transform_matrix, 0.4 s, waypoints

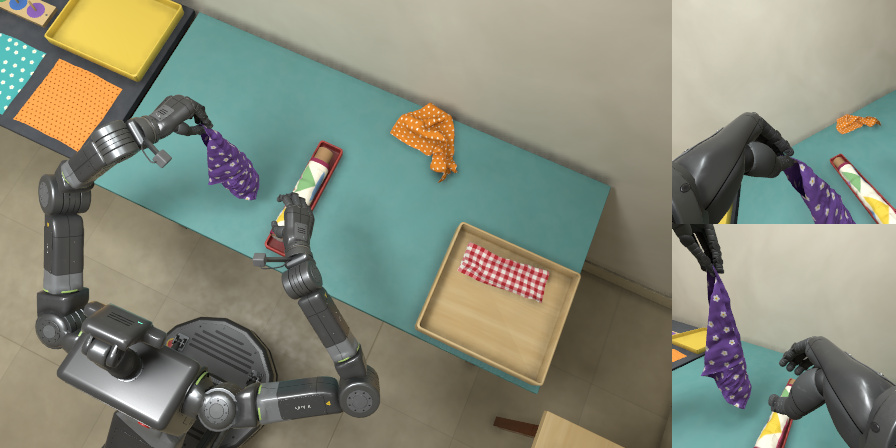R 525 -141 342, 25 61 -75, 92 9 38, 46, tips 15 16 124, 21 77 125, 4 77 125, -13 77 122, -28 80 109. L 597 67 502, 31 -30 -90, -94 8 -34, 0, tips 15 -39 125, 21 -51 126, 4 -47 126, -12 -47 122, -27 -49 110. Base. Camera 218 -431 1626, 25 11 -96, 43 -90 1
right matrix: -0.297 0.922 0.250 0.525 0.787 0.088 0.611 -0.141 0.541 0.378 -0.751 0.342; gripper: 0.046; thumb: 0.015 0.016 0.124; index: 0.021 0.077 0.125; middle: 0.004 0.077 0.125; ring: -0.013 0.077 0.122; little: -0.028 0.080 0.109
left matrix: -0.170 -0.937 0.305 0.597 -0.952 0.076 -0.298 0.067 0.256 -0.341 -0.905 0.502; gripper: 0.000; thumb: 0.015 -0.039 0.125; index: 0.021 -0.051 0.126; middle: 0.004 -0.047 0.126; ring: -0.012 -0.047 0.122; little: -0.027 -0.049 0.110
base: 0.000 0.000 0.000

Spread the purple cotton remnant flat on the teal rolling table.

right matrix: -0.296 0.922 0.249 0.525 0.786 0.087 0.612 -0.142 0.542 0.377 -0.751 0.342; ring: -0.012 0.078 0.122
left matrix: -0.171 -0.937 0.305 0.598 -0.952 0.077 -0.296 0.065 0.254 -0.341 -0.905 0.502; thumb: 0.016 -0.055 0.120; index: 0.020 -0.043 0.123; middle: 0.005 -0.044 0.124; ring: -0.012 -0.048 0.122
base: -0.035 0.089 -0.001
